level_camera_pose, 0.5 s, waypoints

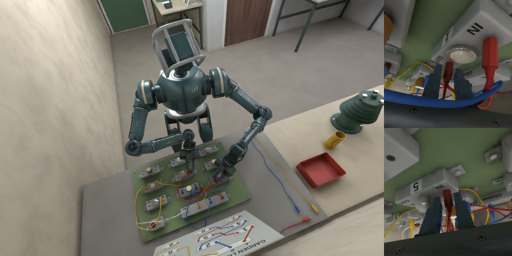R -90 941 393, -1 74 -67, 100 0 -1, 21. L 52 942 336, -53 75 -40, 63 2 -78, 21. Base. Camera 1005, -7 80 59, 100 9 0
R478735348499574433600500499021 L513735334447575460563502422021 B500500500

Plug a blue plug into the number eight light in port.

R478732351 L515732336447575460563502422021
